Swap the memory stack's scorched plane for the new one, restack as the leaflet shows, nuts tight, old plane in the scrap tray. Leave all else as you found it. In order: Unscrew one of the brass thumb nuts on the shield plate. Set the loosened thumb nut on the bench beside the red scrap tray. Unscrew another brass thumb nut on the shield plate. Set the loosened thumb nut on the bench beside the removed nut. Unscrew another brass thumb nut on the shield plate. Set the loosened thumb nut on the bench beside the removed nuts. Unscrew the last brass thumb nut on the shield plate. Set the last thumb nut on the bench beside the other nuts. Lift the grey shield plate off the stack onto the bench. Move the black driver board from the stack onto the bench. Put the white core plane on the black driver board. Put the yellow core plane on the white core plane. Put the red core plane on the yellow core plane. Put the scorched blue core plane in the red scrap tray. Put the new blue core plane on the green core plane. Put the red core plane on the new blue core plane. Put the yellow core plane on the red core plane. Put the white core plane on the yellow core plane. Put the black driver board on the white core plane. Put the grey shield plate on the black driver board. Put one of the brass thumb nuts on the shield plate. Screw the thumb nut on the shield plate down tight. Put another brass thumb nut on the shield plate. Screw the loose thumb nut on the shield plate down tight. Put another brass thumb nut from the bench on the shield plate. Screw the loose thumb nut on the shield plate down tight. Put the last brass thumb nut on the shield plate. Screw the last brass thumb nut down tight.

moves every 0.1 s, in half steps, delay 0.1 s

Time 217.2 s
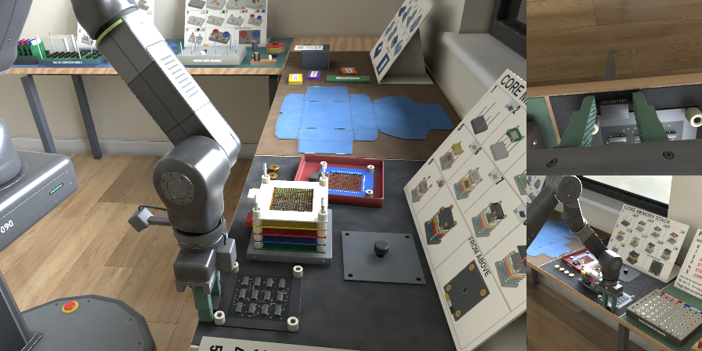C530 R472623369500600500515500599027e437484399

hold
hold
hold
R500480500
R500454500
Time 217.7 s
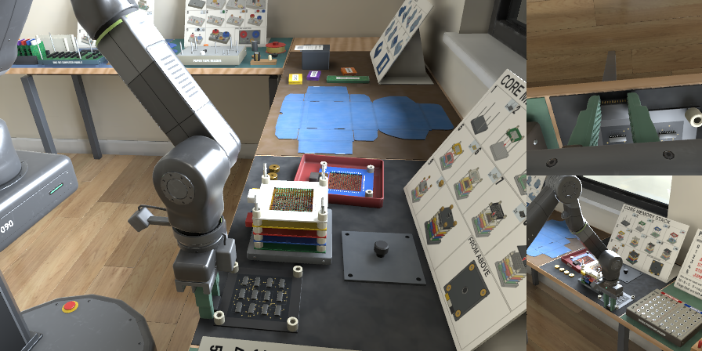C530 R472622368500600500514500599027e436483399

R498420502
R499396504
R502384510
R508386521
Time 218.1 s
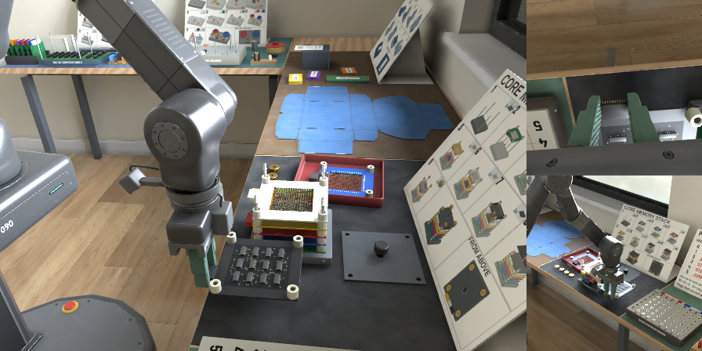C530 R472601369500600500514500599027e425470404

R517400548
R525420573
R533448594
R539474605
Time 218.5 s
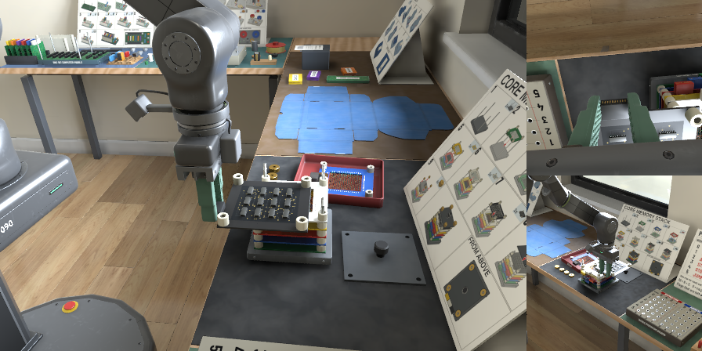C530 R478584384500600500514500599027e417462415

R540488607502498500500
R534496597
R522510565
R510522533
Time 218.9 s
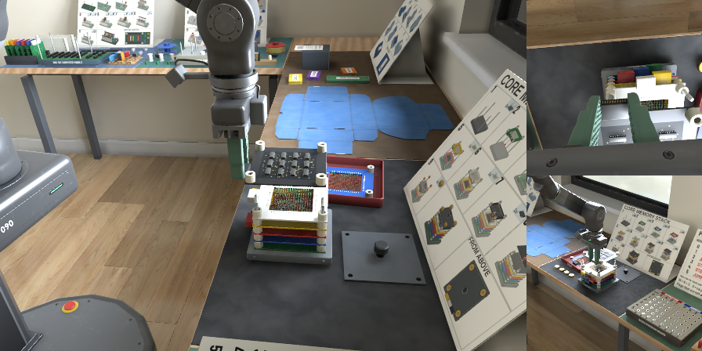C530 R486583403500600500514500599027e420463424

R502516512
hold
R498498498
hold
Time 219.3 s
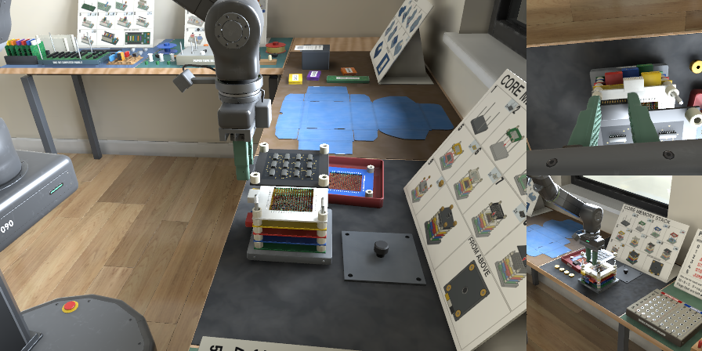C530 R486586405500600500514500599027e421464425

hold
hold
R498510498
R498520498
R498524500
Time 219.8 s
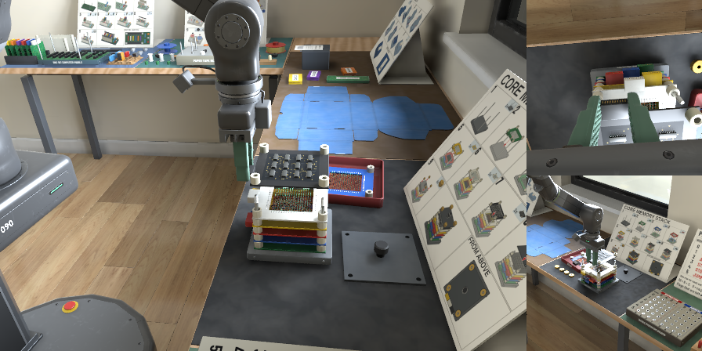C530 R486587405500600500514500599027e422464424

R498520500
R498516500
R498512498
hold
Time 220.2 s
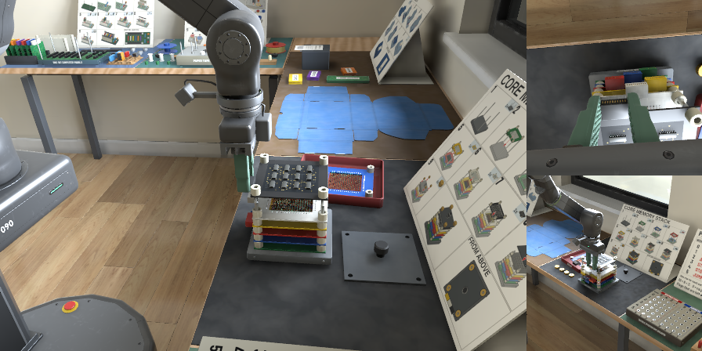C530 R486592405500600500514500599027e424466424

R498500500
hold
hold
R500512500
R502524500
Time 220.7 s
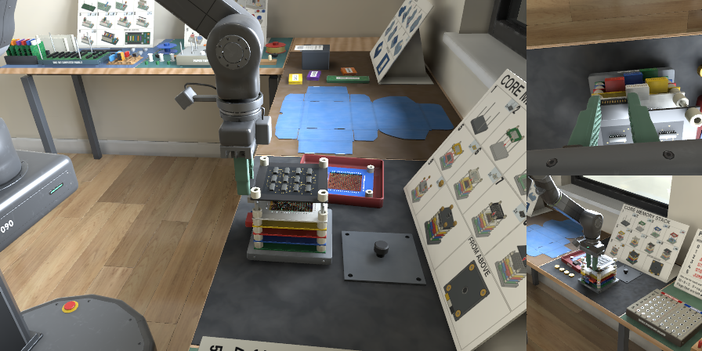C530 R486593405500600500514500599027e426467424

R500526500
R498518498500500498511
R496510499
hold
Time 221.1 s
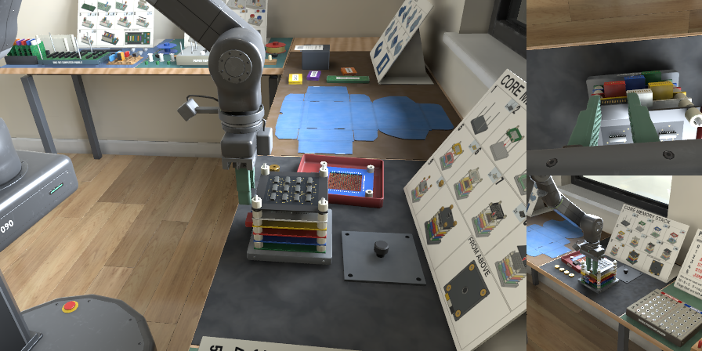C530 R486598405500600500514500599027e428469424

R498500500
hold
hold
hold
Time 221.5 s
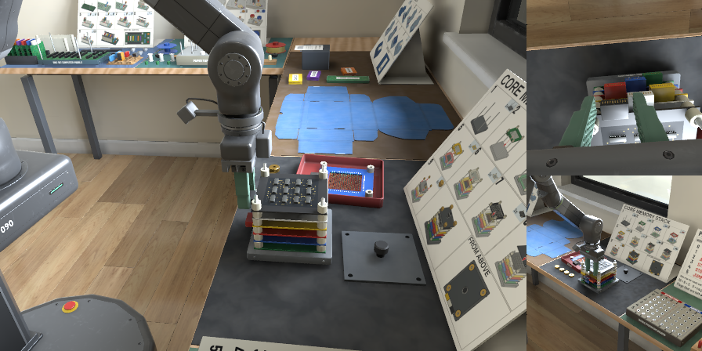C530 R486598405500600500514500599038e428469424

hold
R498484500
R500466500500504500497
R508444499500512500500
R526430495500522500500
R559442489500530500500
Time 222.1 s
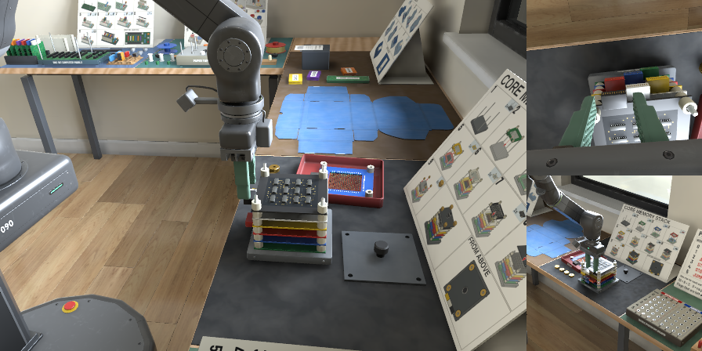C530 R488589404500600500520500598037e424466424

R592466483500534500500
R612496480500532500500
R616514479500530500500
R616522479500530500500
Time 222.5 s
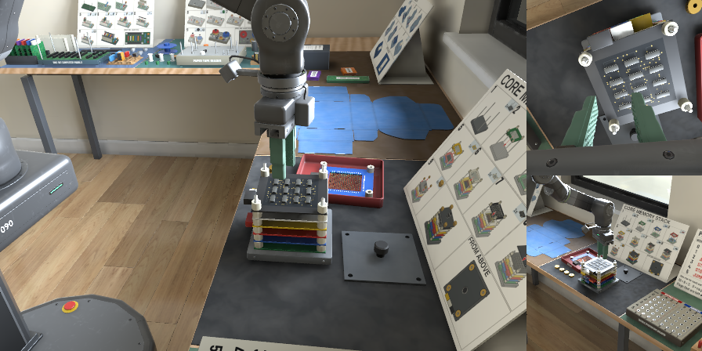C530 R505584401500600500540500591035e432473423

R614526479500530498500
R606542481500532498500
R597562484500534498500
R573584489500534498500
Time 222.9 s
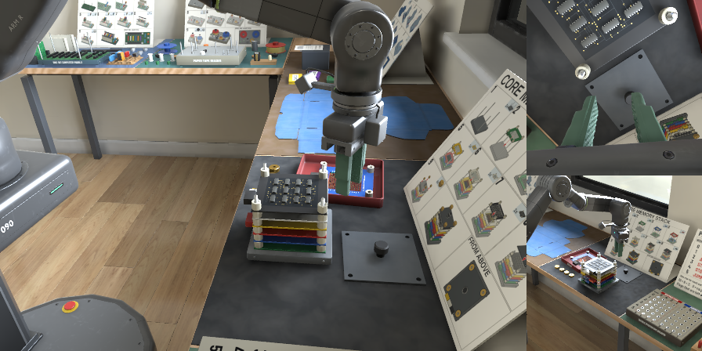C530 R533592396500600500563500577035e453501419

R549598491500532498500
R524582496500524498500
R508556499500516498500
R500526500
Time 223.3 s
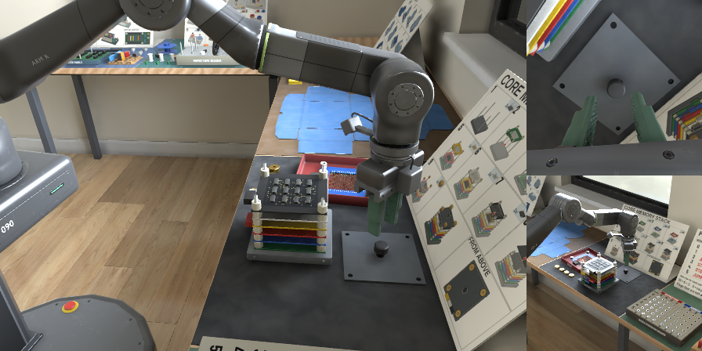C530 R543611394500600500578500562035e460518418

hold
hold
hold
R498514500
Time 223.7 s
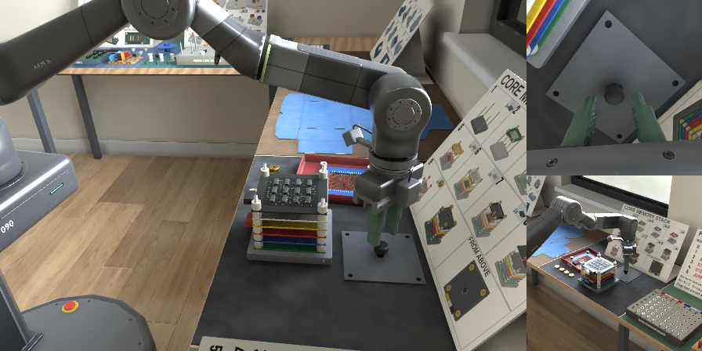C530 R543613394500600500579500561035e460519418

R500528500500498500500
R500534500
R498530500
R498516500
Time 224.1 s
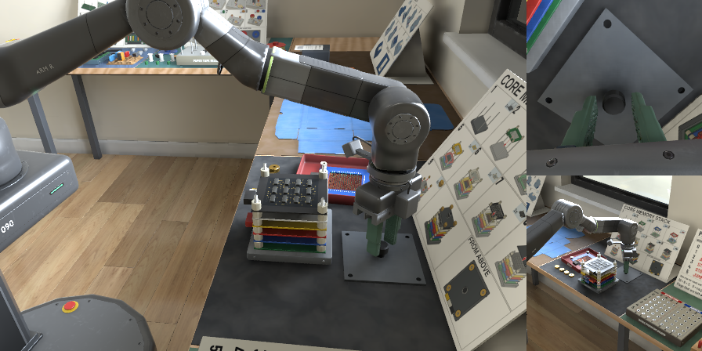C530 R543619394500600500579500562035e461522418

hold
hold
R498498500500500500465
hold
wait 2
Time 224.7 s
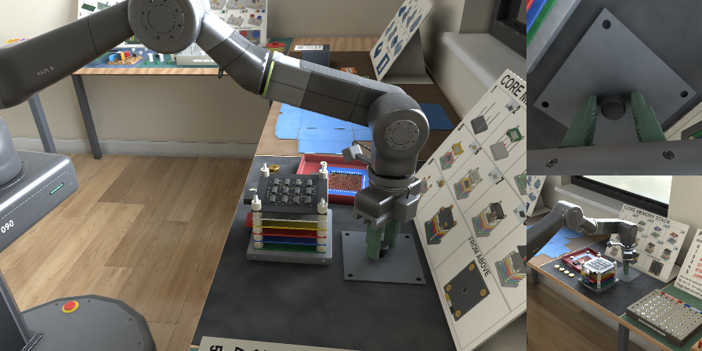C530 R543620394500600500579500562033e461524418

hold
hold
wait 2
R498482500
R498460500
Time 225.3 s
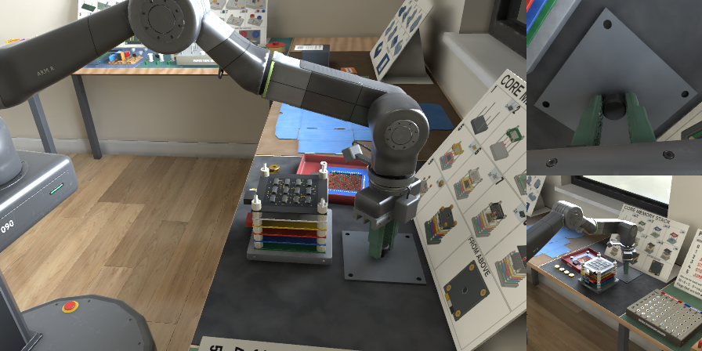C530 R543620394500600500579500562023e461524418

R498428498
R498404498
R494392501
R487392504500502500500
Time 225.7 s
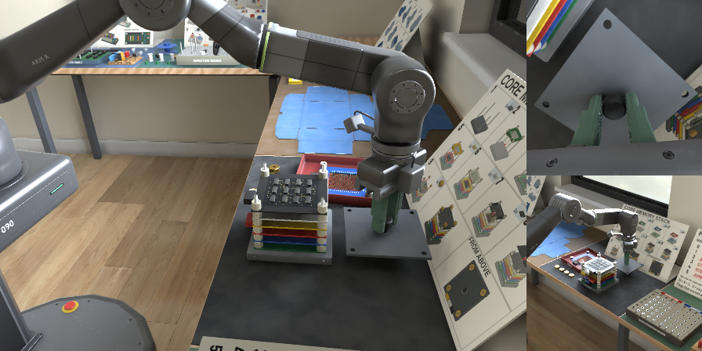C530 R543601394500600500579500562023e458512419

R466402512
R445416520
R422440530
R407466535
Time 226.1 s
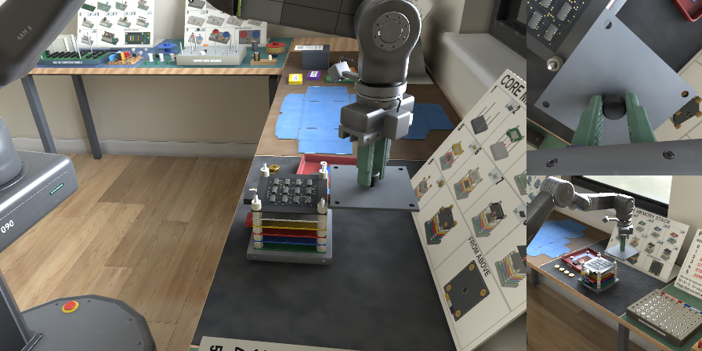C530 R534585398501600499579500561023e451497420

R401488536
R407498535
R429500525
R454500516
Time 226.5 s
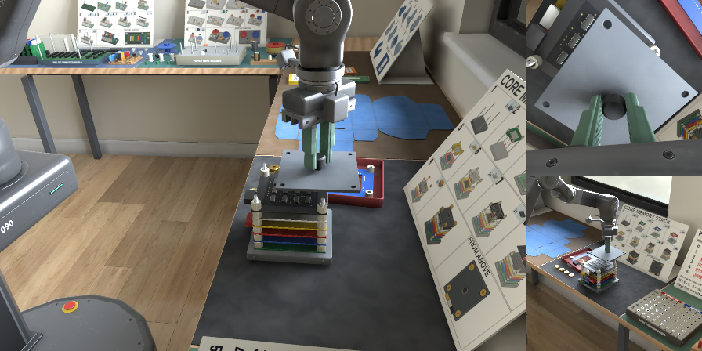C530 R514583406500600499579500561023e437478425

R477500508
hold
hold
hold
R487506504
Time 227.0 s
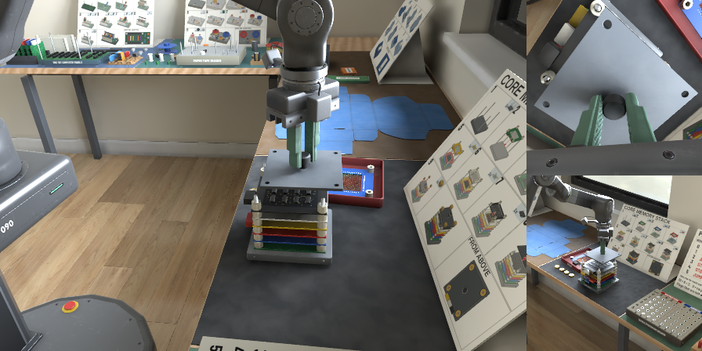C530 R510583407500600500579500561023e434474426

R475514509
R475518511
R483522507
R490520502
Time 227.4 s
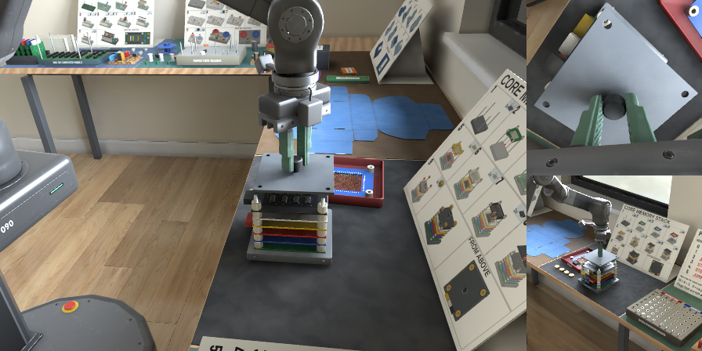C530 R506587409500600500579500561023e433474427

R496514499
R498506498
hold
R498496500
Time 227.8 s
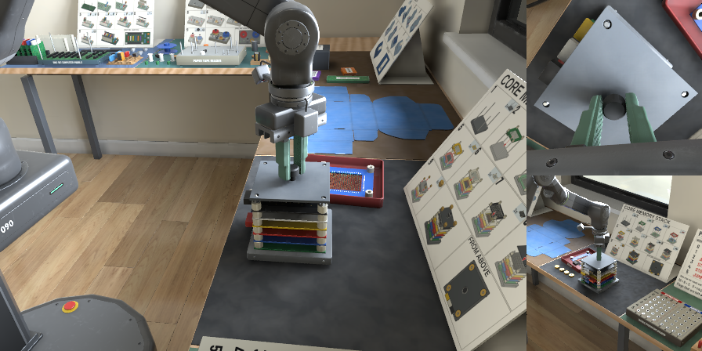C530 R506590409500600500579500561023e434475427

hold
R498498500
R498504500
R498510500500500500513
R498508500
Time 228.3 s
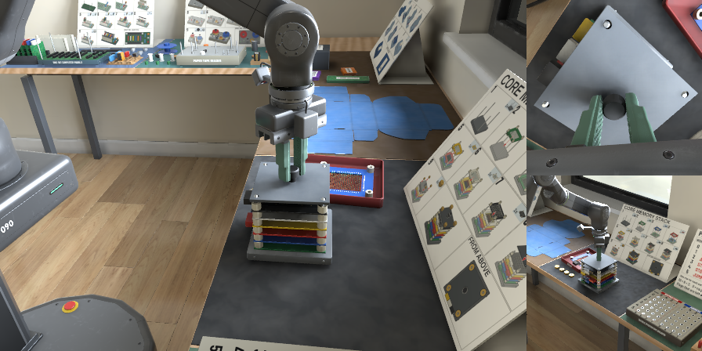C530 R506591409500600499579500561023e435475427

hold
hold
hold
hold
R498482498
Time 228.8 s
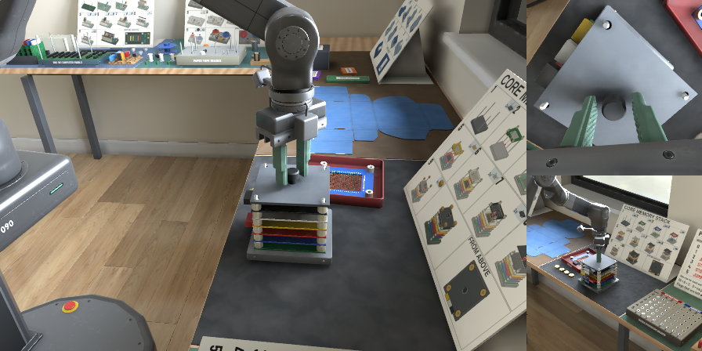C530 R506592410500600499579500561036e435475427

R498468500500502500500
R497458505500514500500
R493462516500528500500
R482482546500542500500
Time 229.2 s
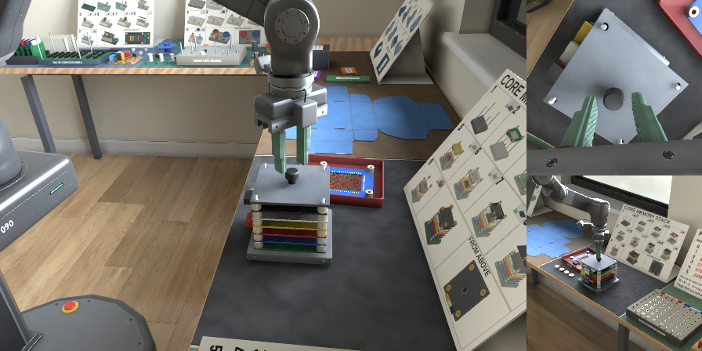C530 R505584411500600499585500552036e431472428

R471506576500554500500
R465524598500560500500
R464536602500560500500
R465552596500556500500
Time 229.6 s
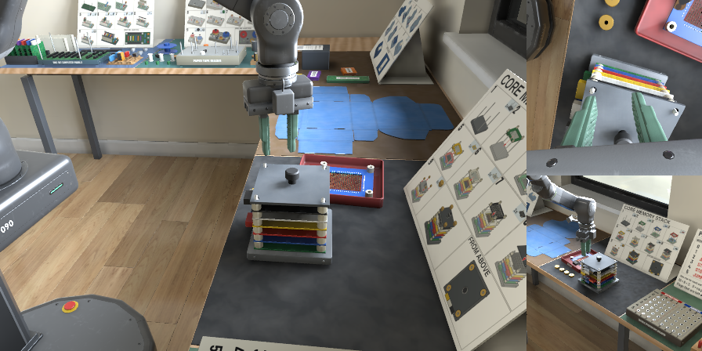C530 R500587428500600499599501517036e429470435

R470570581502548500500
R479590553502532500500
R490600524500516500500
R495584507
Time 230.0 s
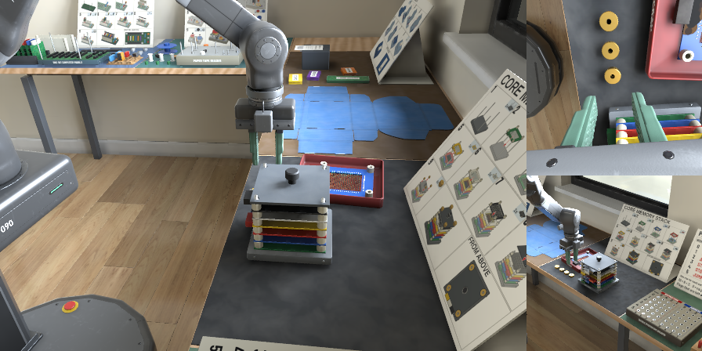C530 R495608443499600499599501486036e435478446

R498554500
R497524496502500498500
hold
R498498498
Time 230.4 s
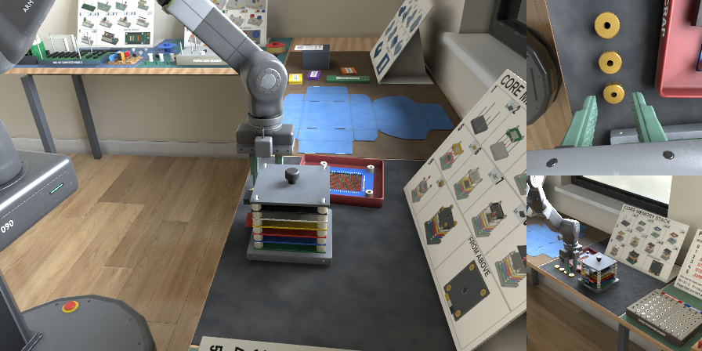C530 R495615443500600500599500486036e439483447

hold
R498500500
R498512500
R498526502
R498532500
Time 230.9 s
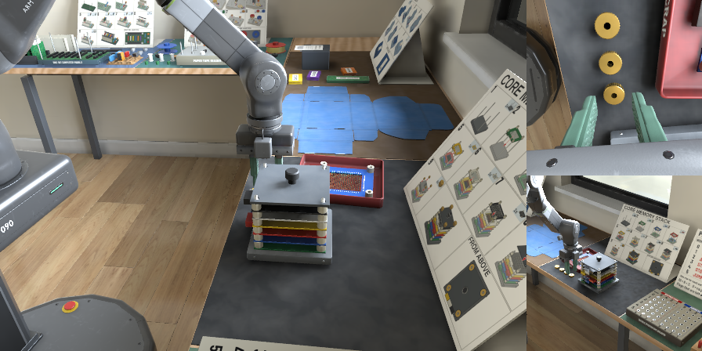C530 R495617444500600500599500486036e439483447

R498530500
R500516498
R498504498
hold
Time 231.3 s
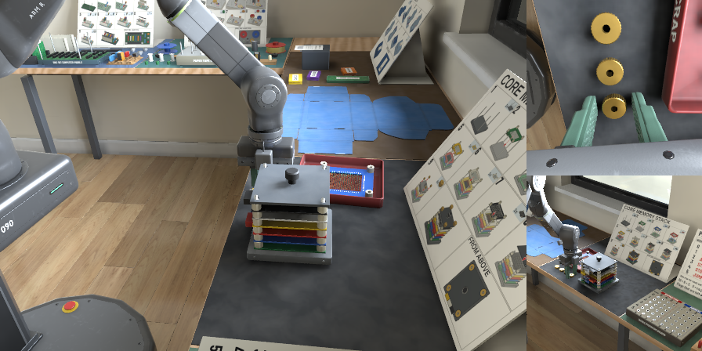C530 R495623444500600500599500486036e442487448

R498498500500500500464
hold
hold
hold
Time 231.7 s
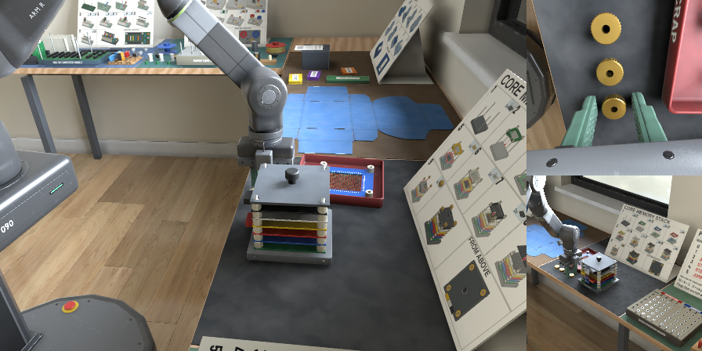C530 R495623444500600500599500486024e442487448

hold
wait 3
R498478498
R497452496500496500500
R498420488500482500500
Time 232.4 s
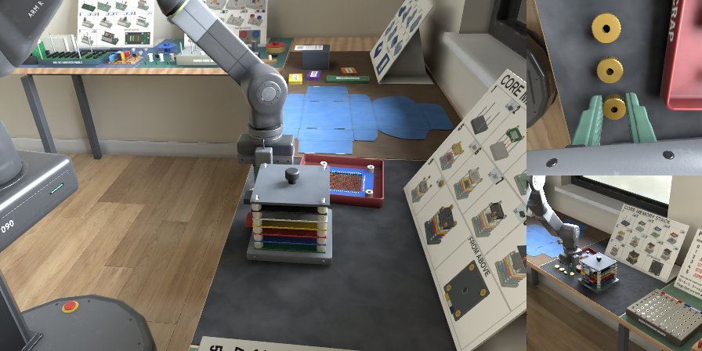C530 R495618444500600500599500487023e440484448

R498396480500464500500
R496388464500438500500
R493390450500412500500
R494396442500396500500
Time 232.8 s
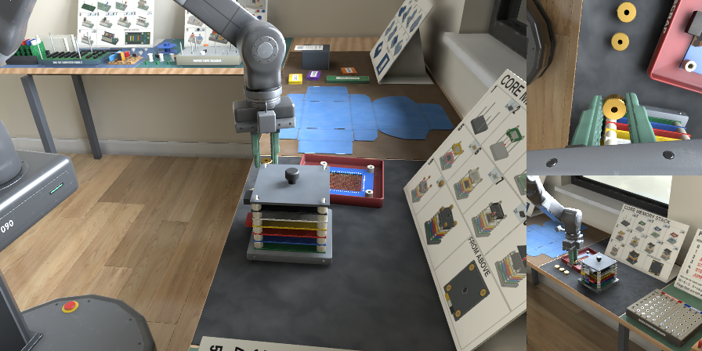C530 R494595436500600500595500532023e428470441

R493400438500388500500
R493400438500386500500
R495402438500386500500
R495408440498386500500
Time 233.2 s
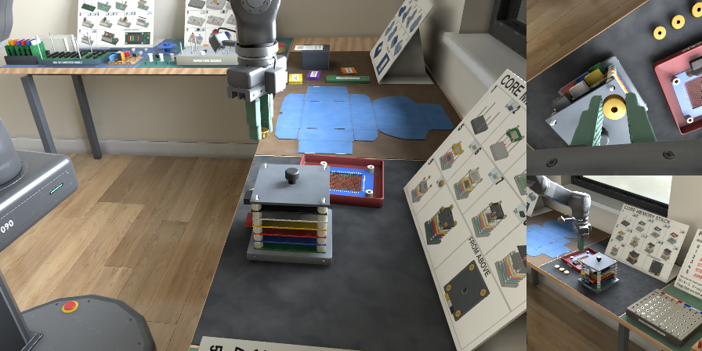C530 R493576425501600501548499588023e420463435

R494418442498386500500
R495432448500386500500
R495446452500386500500
R496462456498386500500
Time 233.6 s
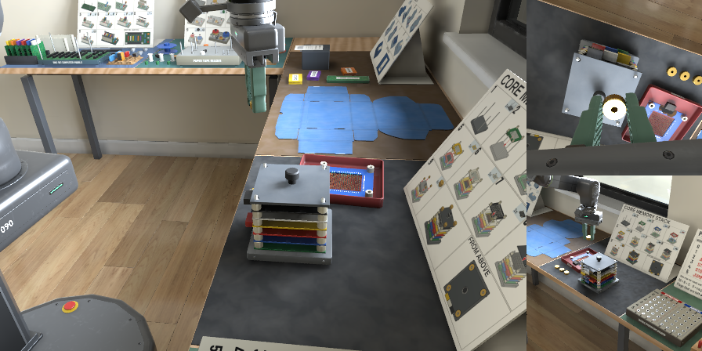C530 R492559413500600501465499594023e412457429

R495474460498384500500
R494490465500384500500
R494504469500386500500
R497520472500386498500
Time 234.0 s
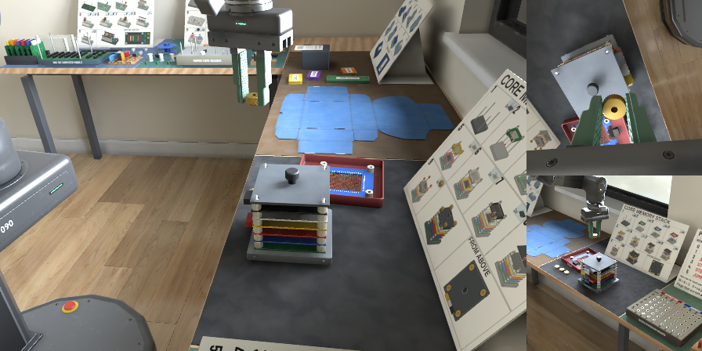C530 R491555404500600500406499533023e410456425

R498532476500386498500
R496548480500386500500
R495562485500386500500
R498572490500390498500
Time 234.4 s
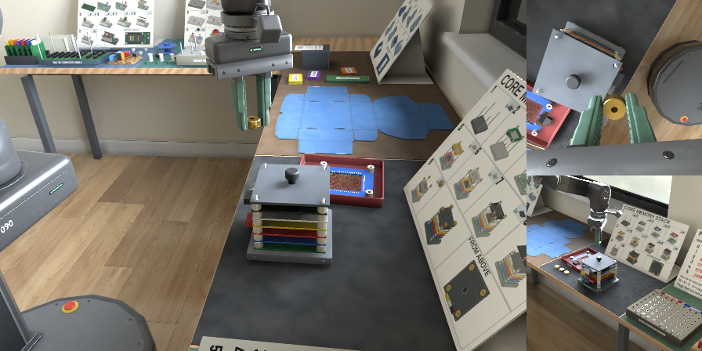C530 R491566399499600500419500441023e415459422

R497576494500400498500
R497562496500426500500
R498540498500452500500
R498518500500476500500
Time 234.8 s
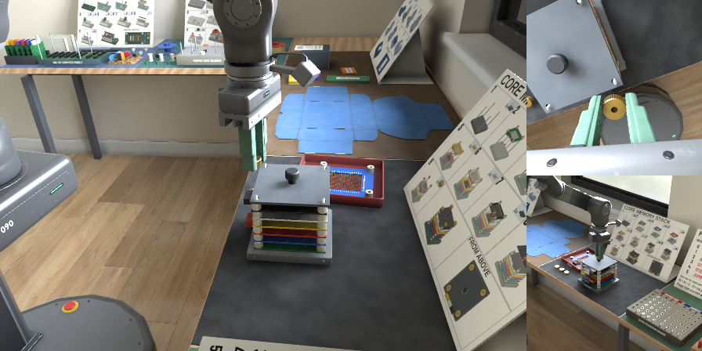C530 R491580398500600500465500406023e421464421

hold
hold
hold
R498514498
R500530498
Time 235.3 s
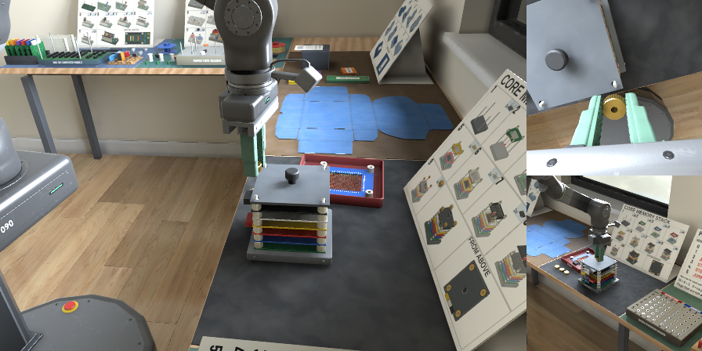C530 R490581398500600500468500405023e422465421

R500544498
R500546498
R500534498
R498518500500508498500
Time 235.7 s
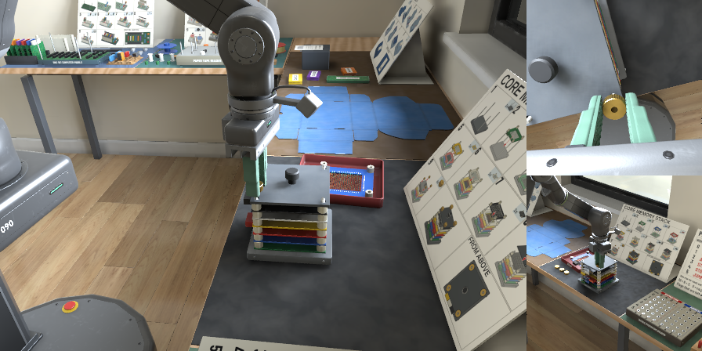C530 R491590397499600500468500405023e426468421

R498506500500550498500
R498500498500594500500
R498500498500614500500
R498502500500618500500
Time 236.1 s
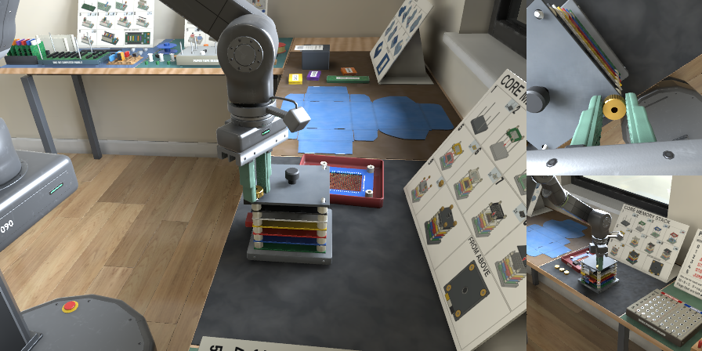C530 R491592397500600500420500439023e428469421

R498502500500620500500
R498502500500620500500
R498502500500618500500
R498500502500618500500
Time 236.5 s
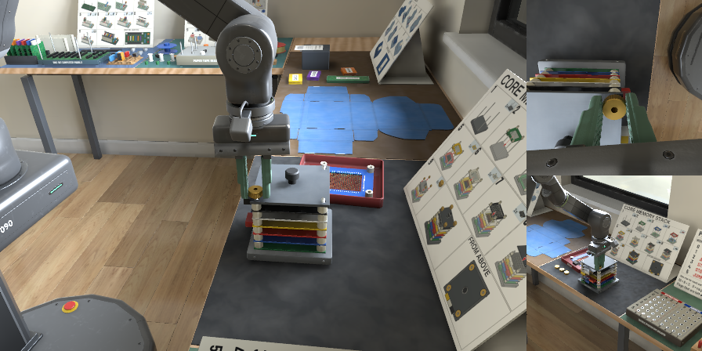C530 R490592397500600500403500525023e427469420

R498500502500618500500
R500502502500618500500
R500502502500618500500
R500502502500618500500
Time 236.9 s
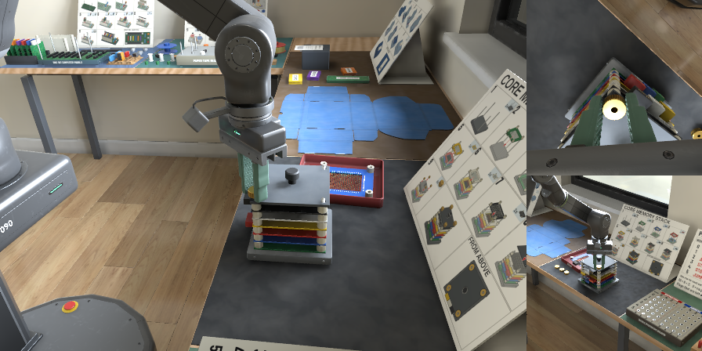C530 R490592397500600500459500591023e427469421

R500502502500620498500
R502502502500620498500
R502502502500618500500
R502500502500618500500
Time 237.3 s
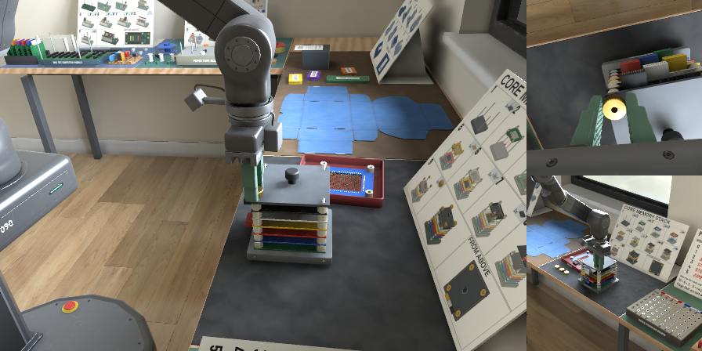C530 R490592398500600500546500589023e427469421

R502500500500618498500
R502502500500618498500
R502502500500618500500
R502502498500618500500
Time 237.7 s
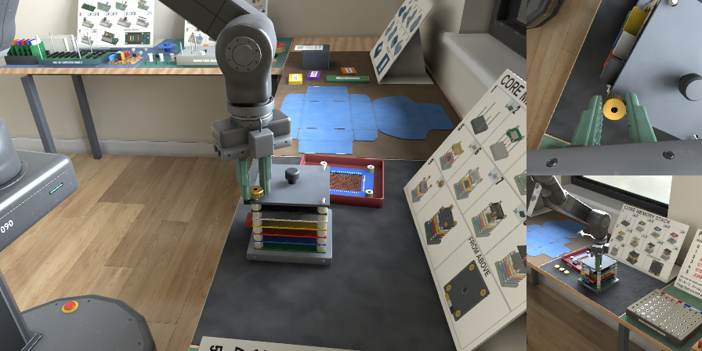C530 R490592398500600500598500520023e427469421

R502500498498618500500
R502500498498620500500
R502500498500620500500
R500500498500618500500
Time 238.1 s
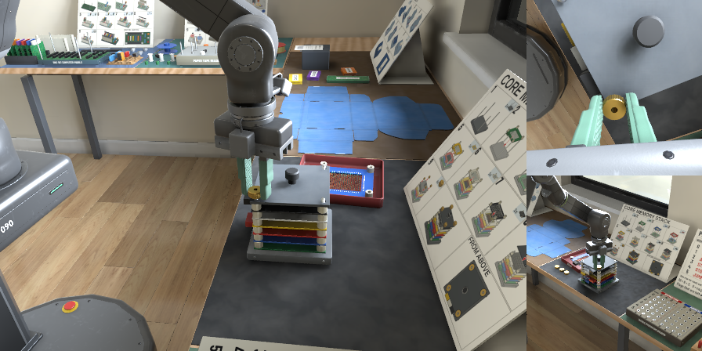C530 R491592398500600500576500435023e428469421

R499500496500618500500
R499500496500610500500
R500500498500568500500
R498500498500524500500
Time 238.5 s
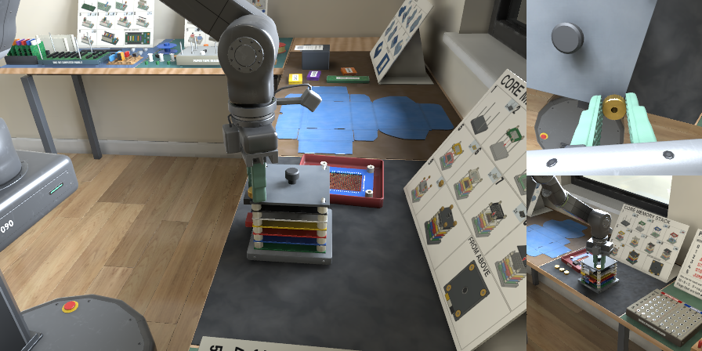C530 R491592398500600500516500401023e428469421

hold
hold
R498502498500498500510
R498500498500488500508
R498500498498448500500
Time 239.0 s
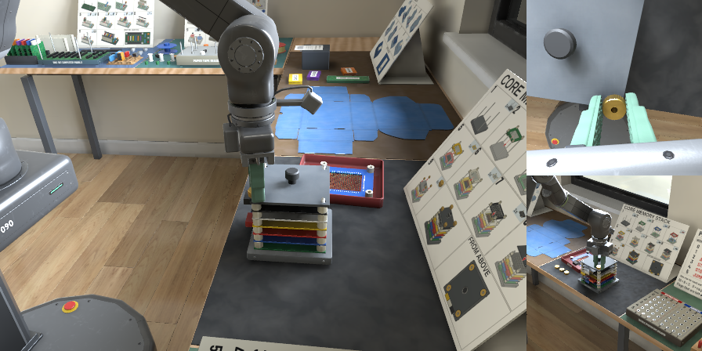C530 R491592398500600500513500401023e428469421

R496498499500404500500
R496498501500384500500
R496498501500382500500
R498498500500382500500
